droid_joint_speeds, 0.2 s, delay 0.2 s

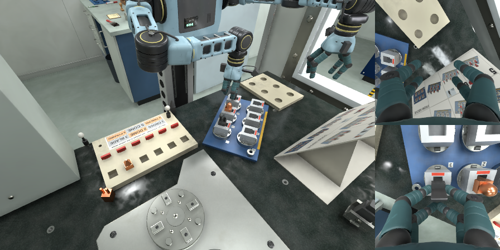R joints 80 24 -92 109 -101 88 -35, 386 -25 84, 1 -1 -100, 51 -86 1, 18, tips 19 -16 131, 19 19 131, -19 4 127, -19 -6 127. L joints 92 27 -83 60 -93 98 81, 600 201 200, 0 0 -100, 66 75 0, 60, tips 19 38 131, 19 -38 131, -19 -38 131, -19 38 131. Torso joints 730. Base. Camera 819 -531 548, -59 39 -71, 57 82 -2

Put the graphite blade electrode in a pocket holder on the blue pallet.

[0.00, -0.01, 0.00, 0.00, 0.00, 0.00, 0.01, 0.75, 0.000, -0.026, -0.001, 0.000, 0.025, 0.001, 0.000, 0.025, 0.003, 0.000, -0.026, 0.003, 0.00, 0.00, 0.00, -0.01, 0.00, 0.00, 0.00, 0.47, 0.000, 0.000, 0.000, 0.000, 0.000, 0.000, 0.000, 0.000, 0.000, 0.000, 0.000, 0.000, 0.000, 0.000, 0.000, 0.00]
